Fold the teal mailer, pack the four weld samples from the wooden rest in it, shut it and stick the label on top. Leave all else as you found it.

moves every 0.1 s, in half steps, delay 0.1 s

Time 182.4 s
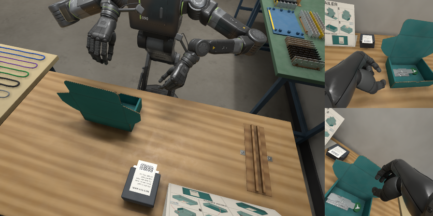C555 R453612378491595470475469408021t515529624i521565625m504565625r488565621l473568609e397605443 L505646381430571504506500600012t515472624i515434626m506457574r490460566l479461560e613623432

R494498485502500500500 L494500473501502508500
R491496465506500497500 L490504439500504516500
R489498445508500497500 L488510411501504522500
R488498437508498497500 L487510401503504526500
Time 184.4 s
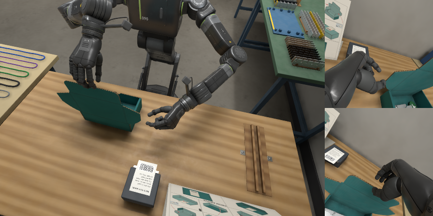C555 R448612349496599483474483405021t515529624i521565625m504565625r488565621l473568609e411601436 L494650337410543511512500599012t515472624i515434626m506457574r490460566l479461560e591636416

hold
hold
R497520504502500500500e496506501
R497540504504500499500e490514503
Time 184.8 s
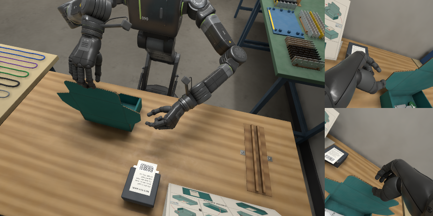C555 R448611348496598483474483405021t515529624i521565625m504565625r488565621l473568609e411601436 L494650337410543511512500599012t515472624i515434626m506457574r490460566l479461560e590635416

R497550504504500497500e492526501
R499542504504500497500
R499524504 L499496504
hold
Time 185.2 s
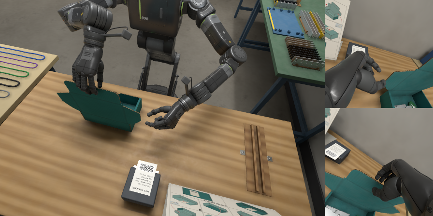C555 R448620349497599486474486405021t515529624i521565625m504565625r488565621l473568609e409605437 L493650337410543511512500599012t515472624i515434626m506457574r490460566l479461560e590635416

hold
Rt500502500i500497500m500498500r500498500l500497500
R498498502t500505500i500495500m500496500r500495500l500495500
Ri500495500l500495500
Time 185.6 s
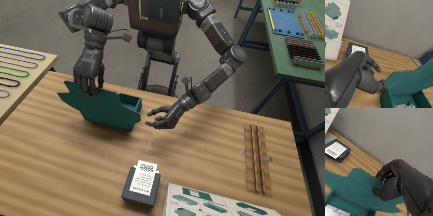C555 R448622349497599486474486404020t515529624i521565625m504565625r488565621l473567609e409606437 L494650337410543511512500599012t515472624i515434626m506457574r490460566l479461560e590635416

Rt500504500i500495500m500496500r500495500l500495500
Rt500504500i500495500m500496500r500495500l500495500
Rt500504500i500495500m500496500r500495500l500495500
Rt500504500i500494500m500496500r500495500l500495500
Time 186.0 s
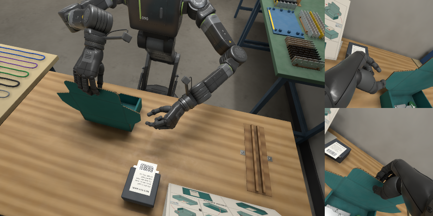C555 R448622349497599486474486404009t515535624i521558626m504560625r488559622l472560609e409606437 L494650337410543511512500599012t515472624i515434626m506457574r490460566l479461560e590635416

Rt500504500i500494500m500496500r500495500l500495500
Rt500504500m500496500r500495500l500496500
Rt500499500i500498499m500495500
Rt500502499i500497499m501500500r500499500
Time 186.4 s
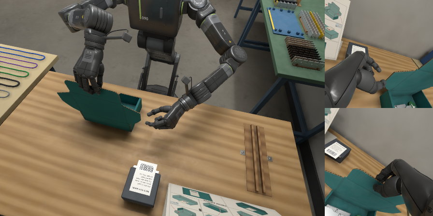C555 R448622349497599486474486404001t515537625i521553626m504555625r487553622l472555609e409606437 L494650337410543511512500599012t515472624i515434626m506457574r490460566l479461560e590635416

Rt501514495i500492497m500499499r500498499
Rt502525490i499488495m500497497r500497499
Rt503531486i499484493m500494497r501496498l501498499
R499498504498500500500r501495498
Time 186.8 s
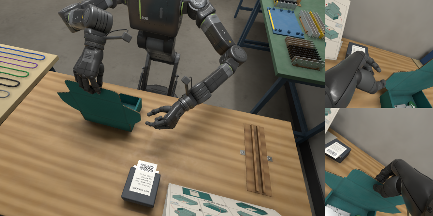C555 R448622349497599487474486404000t515538624i521551626m504553624r487552622l472554610e409606437 L494650337410543511512500599012t515472624i515434626m506457574r490460566l479461560e590635416

R502496514484500504500t504528487m501495498
R504496528471500508500
R507498535463500511500i503483493
R506500533461500509500l500499500
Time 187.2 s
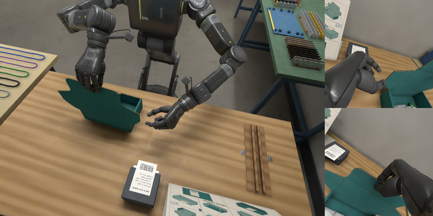C555 R449622351494597477475476406000t514540624i517552625m504552624r487551622l472553609e405609439 L494650337410543511513500599012t515472624i515434626m506457574r490460566l479461560e590635416

R508506531461500509500
R506508529461502511500e470528520
R506514529463502511500
R506518527463500509500
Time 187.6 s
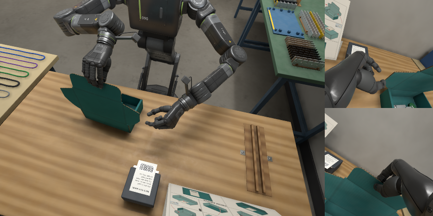C555 R450622356487587452478450416000t515539624i518552626m505552624r487551622l472554609e398615443 L493650337410543511513500599012t515472624i515434626m506457574r490460566l479461560e590635416

R504524528463500509500
R503530524461502509500
R501534520463502511500
R500540518463502511500e492544517
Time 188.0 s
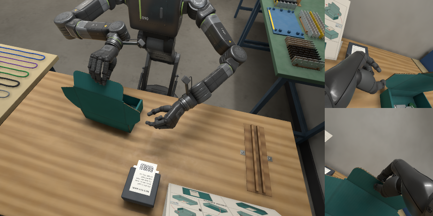C555 R452624361482569430482428433000t515540624i518552626m505552624r487552622l472554609e394622447 L494650338410543511512500599012t515472624i515434626m506457574r490460566l479461560e590636416

R498542516467502508500e496540515
R498542512471502506500t504525488i501481491l499498499
R497542508480502505500
R497538506490500503500t502519492i501484494m500496498r501496498l499499500
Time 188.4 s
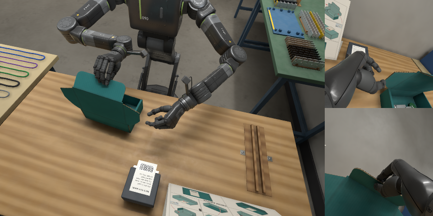C555 R453629364478549415488413453000t515541624i519553626m505553624r487552622l472553609e393630449 L494650337410543511512500599012t515472624i515434626m506457574r490460566l479461560e590636416

R497536506504500499500t500507497i499495498m500499499r500499500l500501501
R499534506514502496500t499500500i496501500m500501500r500501500l501502501
R499532504520502495500t499500500i494502500m500502501r500502500l501503500
R496532503522502495500t499503499i498501500m500500501r500501500l501501500
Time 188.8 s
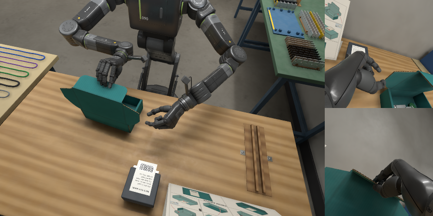C555 R453634366478547415488412454001t516537624i521553626m505553624r487552622l471553610e394634451 L493650337410543511513500599012t515472624i515434626m506457574r490460566l479461560e590636416

R494534503524500495500t500503499i499502501m500499500l500501500e500496500
R494534501524502495500t500504498i499502500m500499499r500501500l500502500
R494536497524502495500t500500498i499506497m500504498r499512501l498510500
R491536495523502493500t500507497i501507498m500498497r500505499l500505500
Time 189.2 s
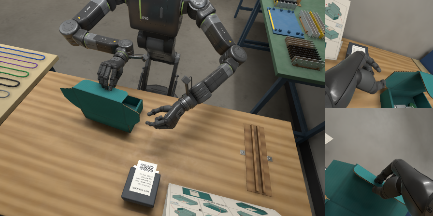C555 R453639367479558421485418444013t515530626i518557627m505560627r487555623l472555609e394634451 L494650337410543511512500599012t515472624i515434626m506457574r490460566l479461560e590635416

R491534491523500493500t501503498i501509496m500501498r501508499l500507500
R492530489520500495500t501495499i503513498m500506499r501506499l501508500
R492526487518500496500t500492500i502506500m499508499
R494520485516500496500t500494501i502501501m499507500l500506500
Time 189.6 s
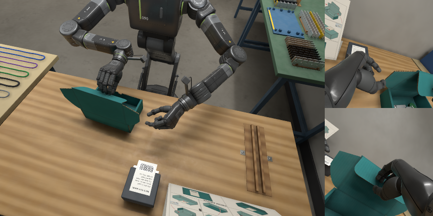C555 R453646366482569430482427433018t515533623i519567624m505565624r488564622l472564609e394634451 L493650337410543511513500599012t515472624i515434626m506457574r490460566l479461560e590635416

R494514487512500496500i501497501
R495510493506502499500i500496501m500501501
Rm500497501
Ri500497500m500496501
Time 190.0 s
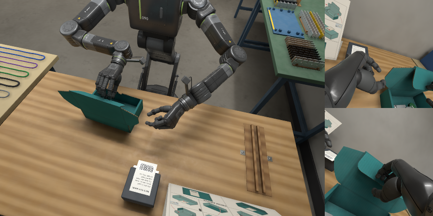C555 R452649363483574435481433429029t515526624i521569625m504572624r488568622l472570609e395634450 L494650337410543511512500599012t515472624i515434626m506457574r490460566l479461560e590635416

Rm500496501
Ri500498500
Ri500500501m501498501
R497492506500500500500t500502500i500499500m501500500r500498500l500498500
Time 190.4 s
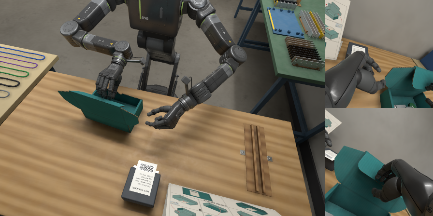C555 R452649363483574435481433429025t515527624i521566625m504567625r488568622l472570609e395634450 L494650337410543511512500599012t515472624i515434626m506457574r490460566l479461560e590635416

R500474518496500501500t500506499i500497499m500499500e494486499
R506454533t500501500i500500499e494480497
R511446549i500501500e494478497
R495452557505500495500e481482509
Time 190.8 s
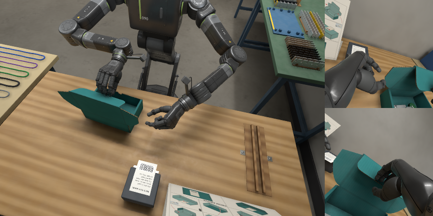C555 R453644366483573433481431430020t515530624i521564625m504566625r488566622l472568609e394632450 L494650337410543511512500599012t515472624i515434626m506457574r490460566l479461560e590635416

R467462557510498487500e456486532
R430480550513498476500m500499500e429488562
R400496539514498468500e411490592
R381504532515496464500e408488615
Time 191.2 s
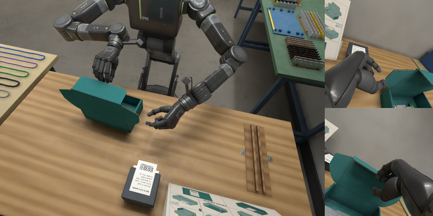C555 R448637377490577437476437426023t515528624i521566625m504566625r488566622l472568609e385629456 L494650337410543511512500599012t515472624i515434626m506457574r490460566l479461560e590635416

R379506530515496464500e418486624
R383508528513496462500m500501500e432478624
R396508520511494462500e448474612
R406510508509494460500e464474594
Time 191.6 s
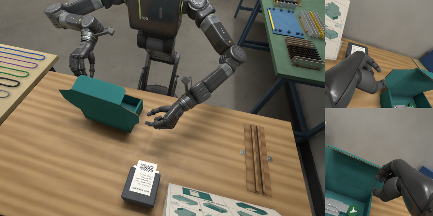C555 R424639383512583446464453419023t515528624i521566625m504565625r488566622l472568609e368626480 L493650337410543511513500599012t515472624i515434626m506457574r490460566l479461560e590635416

R421512496507492461500e479482569
R432514489507492461500
R441516484505492461500
R447518481503490459500
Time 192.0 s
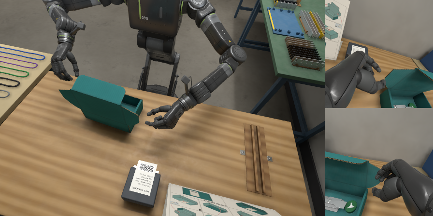C555 R408642383538580453458469415023t515528624i521566625m504566625r488566622l472568609e363622496 L493650337410543511512500599012t515472624i515434626m506457574r490460566l479461560e590635416

R453518478503490461500
R452518476503492461500
R456516474503492459500
R456520472503492459500
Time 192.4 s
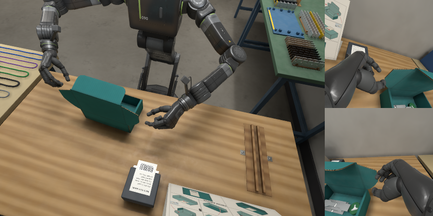C555 R398645379561567458457484411023t515528624i521566625m504566625r488566622l472568609e362622497 L493650337410543511512500599012t515472624i515434626m506457574r490460566l479461560e590635416

R457518467501492460500
R466516460501492466500
R481510448501494474500
R496504454500496484500
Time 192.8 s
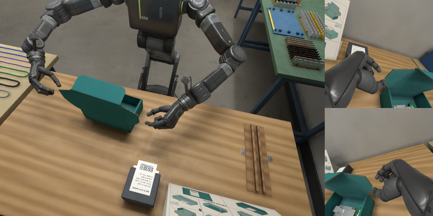C555 R390649372579548463459497409023t515528624i521566625m504566625r488566622l472568609e366630490 L493650337410543511512500599012t515472624i515434626m506457574r490460566l479461560e590635416

R503502475
hold
hold
hold
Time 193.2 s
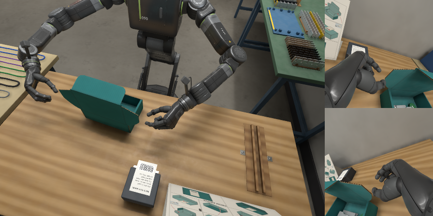C555 R390650365583542465461500408023t515528624i521566625m504566625r488566622l472568609e370634483 L493650337410543511512500599012t515472624i515434626m506457574r490460566l479461560e590635416

hold
hold
R504498499
R506498499
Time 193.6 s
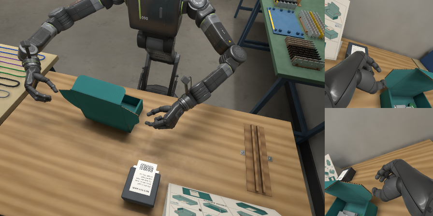C555 R390650365583542464461500408023t515528624i521566625m504566625r488566622l472568609e370633483 L493650337410543511512500599012t515472624i515434626m506457574r490460566l479461560e590635416

hold
R502496502
hold
hold
R517498510500506500500 L482498498500506502500
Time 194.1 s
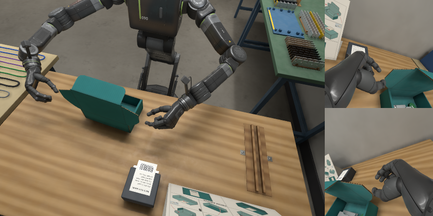C555 R390650365583542464461500408023t515528624i521566625m504566625r488566622l472568609e370633482 L493650337410543511512500599012t515472624i515434626m506457574r490460566l479461560e590635416

R537498517500510500500 L462498499500510502500
R545498516500510500500 L454500502500510500500
R541498509500508500500 L460496505500506500500
R540496499 L463498509500504500500
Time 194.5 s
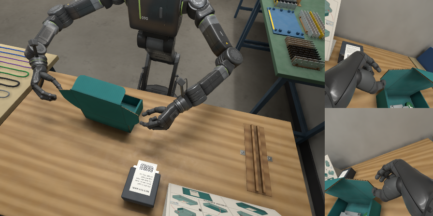C555 R395650367581542460456500410023t515528624i521566625m504566625r488566622l472568609e368632487 L487650337411542516518500598012t515472624i515434626m506457574r490460566l479461560e585637414

R535496493 L467498510
R522498495 L481498509
R510498499
hold
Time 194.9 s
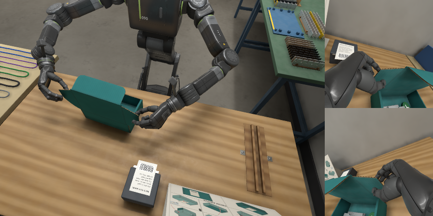C555 R402650366580542458454500411023t515528624i521566625m504566625r488566622l472568609e367631486 L481650339411542518519500598012t515472624i515434626m506457574r490460566l479461560e581637412

Rt500502500i500497500m500497500r500497500l500496500 Lt500498500i500503500
Rt500505500i500495500m500495500r500494500l500494500 Lt500496500i500506500
Ri500495500l500494500 Lt500496500
Rt500504500i500495500m500495500r500494500l500494500 Lt500496500i501506500
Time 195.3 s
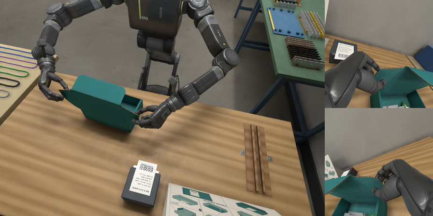C555 R402650366581542459454500411019t515530624i521563625m504564625r488564622l472565610e368630486 L481650339411542518519500598009t515471624i515436626m506457574r490460566l479461560e581637412

Rt500504500i500495500m500495500r500494500l500494500 Lt500496500i501506500
Rt500504500i500495500m500495500r500494500l500494500 Li501506500
Rt500504500i500494500m500495500r500494500l500494500 Lt500496500i501506500
Rt500504500i500494500m500495500r500495500l500495500 Lt500496500i501506499
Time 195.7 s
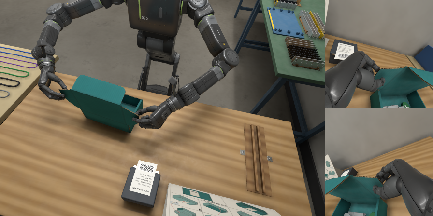C555 R402650366581542459454500411008t515535624i521557626m504558625r488556622l472557610e368630486 L481650339411542518519500598001t515466624i516444626m506457574r490460566l479461560e581637412

Rt500504500i500494500m500495500r500498499 Lt500496500
Rt500504499i500498499m500499500r500498499l500497500 Lt500496500
Rt501511496i499495497m500499498r500497499 Lt500497499i500504499
Rt502519492i499491495m500497497r501497499 Lt501489496i502512495m500500497r500500498l500499498
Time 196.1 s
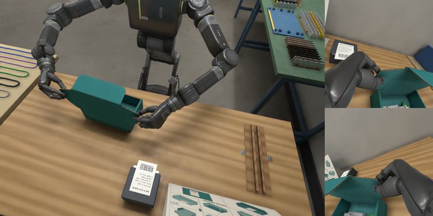C555 R402650366581542459454500411001t515537625i521552626m504553626r487554622l472552610e368630486 L481650339411542518519500598000t515463625i517447626m506457574r490460566l479461560e581637412

Rt502521491i499491494r501496498 Lt502482492i504520491r500500497l501500497
Ri499489495m501495498r501495498l500499500 Lt502480492i504521490m500500497
R501498504500502500500l500498500 L502496502500498500500m500500497r500500497l501500497
R501498506500510500500t502519493e491478507 L503498506500492500500m500500497r500500497
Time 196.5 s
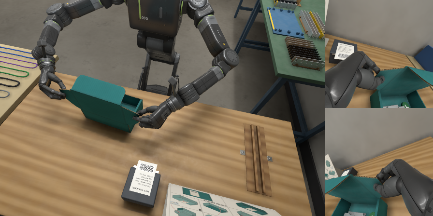C555 R402650366581542459454500411000t515540624i521552625m504553624r488553622l472551610e368631486 L480650339411542518519500598000t516461624i517449625m506457572r490460564l479461557e581637412

R501498510500516500500 L505498509500484500500m500500497l500500497
R504500514502520500500 L506498513500482500500m500500497r500500497l500500498
R506500515500520500500 L504498516500482500500
R510502517500518500500 L502500518500480500500m501500497r500499497l500499498
